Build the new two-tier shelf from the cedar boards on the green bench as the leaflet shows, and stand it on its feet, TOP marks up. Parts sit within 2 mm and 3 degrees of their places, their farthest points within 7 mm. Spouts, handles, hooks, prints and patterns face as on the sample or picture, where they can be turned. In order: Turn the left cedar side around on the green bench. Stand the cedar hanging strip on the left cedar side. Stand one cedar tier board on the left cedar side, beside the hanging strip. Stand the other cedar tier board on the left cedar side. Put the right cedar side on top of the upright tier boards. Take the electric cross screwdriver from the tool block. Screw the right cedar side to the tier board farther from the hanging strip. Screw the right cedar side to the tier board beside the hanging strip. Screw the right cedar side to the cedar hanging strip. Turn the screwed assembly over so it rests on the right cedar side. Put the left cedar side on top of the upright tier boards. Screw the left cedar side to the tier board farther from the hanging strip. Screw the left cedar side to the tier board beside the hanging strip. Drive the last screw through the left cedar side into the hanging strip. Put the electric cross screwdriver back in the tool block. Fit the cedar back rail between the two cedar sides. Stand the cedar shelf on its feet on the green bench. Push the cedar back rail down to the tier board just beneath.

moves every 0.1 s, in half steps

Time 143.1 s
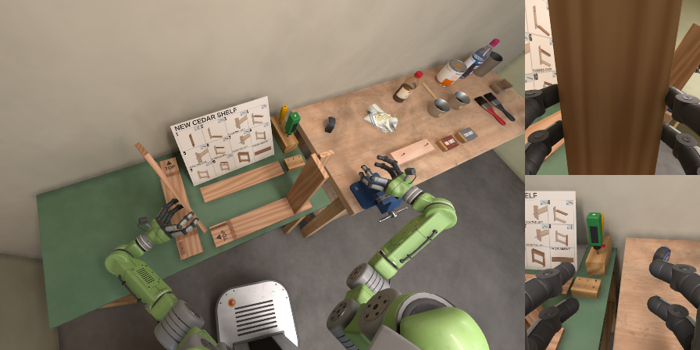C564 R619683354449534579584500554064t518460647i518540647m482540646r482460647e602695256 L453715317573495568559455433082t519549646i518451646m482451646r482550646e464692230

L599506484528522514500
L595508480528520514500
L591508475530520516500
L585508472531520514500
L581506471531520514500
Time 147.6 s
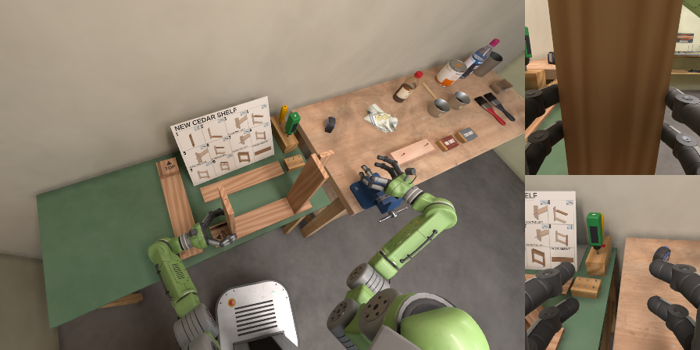C564 R619683354449534579584500554064t518460647i518540647m482540646r482460647e602695256 L491729308592495540540500408082t519549646i518451646m482451646r482550646e474698227

hold
hold
L500498497500500503500
hold
L503498497500498503500
L504500499497498503500
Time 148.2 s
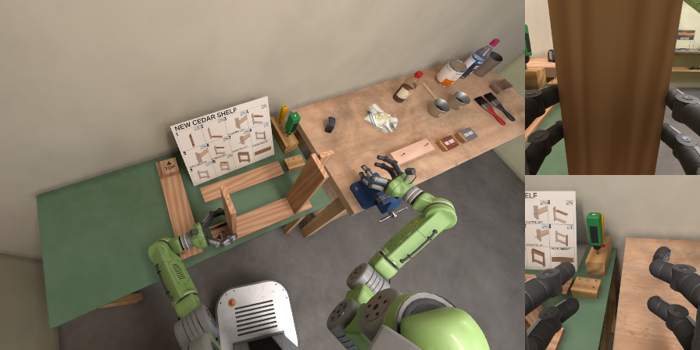C564 R619683354449534579584500554064t518460647i518540647m482540646r482460647e602695256 L491729309591497540540501409082t519549646i518451646m482451646r482550646e475698227

L501500499499500501500
hold
L499498499
hold
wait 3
L500500497
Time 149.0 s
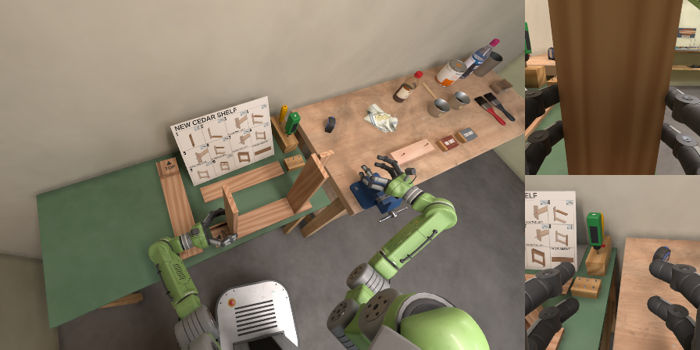C564 R619683354449534579584500554064t518460647i518540647m482540646r482460647e602695256 L492729309591498540540500409082t519549646i518451646m482451646r482550646e475698226

hold
hold
hold
L499500499499500501500t500477498i500536495m500536494r500462495
Lt500484499i500526498m500526497r500473498
Lt500489500i500520499m500520498r500479499
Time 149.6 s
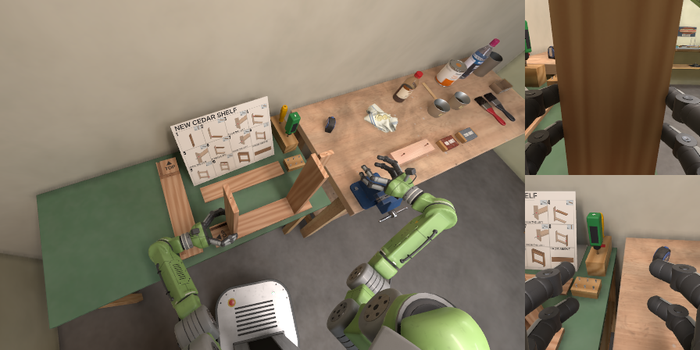C564 R619683354449534579584500554064t518460647i518540647m482540646r482460647e602695256 L492729309591499540540500409083t519550646i518451646m482451646r482550646e475698226

Lt500491500i500515500m500515499r500483500
Lt500493500i500512500m500512499r500486500
Lt500495500i500509500m500509500r500489500
Lt500496500i500508500m500508500r500490500
Lt500497500i500507500m500507500r500492500
Li500506500m500506500
Lt500498500i500505500m500505500r500493500
L499498499
hold
Lr500493501
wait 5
Li500504500r500493500
Lt500499500i500502500m500502500r500497500
Lt500501500i500500501m500499500r500501500
Li500499500
Lt500502500i500498500m500498500r500502500
Lt500502500i500498500m500498500r500502500
Lt500504500i500497500m500496500r500504500
Li500496500m500496500r500503500
